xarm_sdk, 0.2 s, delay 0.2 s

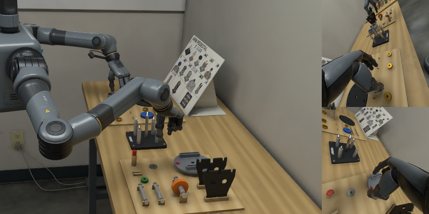R 498 -354 994, -1 0 -100, 89 47 -1, 32, tips 17 13 123, 26 79 125, 6 44 75, -13 40 67. L 524 179 955, 0 -1 -100, -32 95 -1, 53, tips 17 -12 123, 27 -81 125, 6 -81 125, -13 -40 67. Base. Camera -206 -1660 1723, 42 82 -39, 90 -43 6
right.set_servo_cartesian([498.1, -354.1, 993.8, -179.7, -0.4, 117.7])
right.set_gripper_position(280)
right.move_thumb(16.8, 13.3, 123.5)
right.move_index(26.4, 78.9, 125.0)
right.move_middle(5.6, 43.9, 75.1)
right.move_ring(-13.1, 40.1, 66.7)
left.set_servo_cartesian([524.1, 179.3, 955.1, -179.6, 0.1, -161.2])
left.set_gripper_position(468)
left.move_thumb(17.1, -11.8, 123.5)
left.move_index(26.7, -81.0, 125.1)
left.move_middle(5.6, -81.1, 124.7)
left.move_ring(-13.1, -40.3, 66.8)
base.move(0.0, 0.0, 0.0)

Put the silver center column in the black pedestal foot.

right.set_servo_cartesian([498.2, -354.0, 993.8, -179.7, -0.4, 117.7])
right.move_thumb(17.2, 12.8, 123.7)
right.move_index(26.7, 79.1, 125.0)
right.move_middle(5.6, 43.9, 75.4)
left.set_servo_cartesian([554.2, 200.4, 961.3, -180.2, -0.1, -154.8])
left.set_gripper_position(469)
left.move_thumb(17.0, -11.9, 123.5)
left.move_index(27.0, -81.2, 125.1)
left.move_middle(5.6, -82.0, 124.9)
left.move_ring(-13.3, -40.3, 66.9)
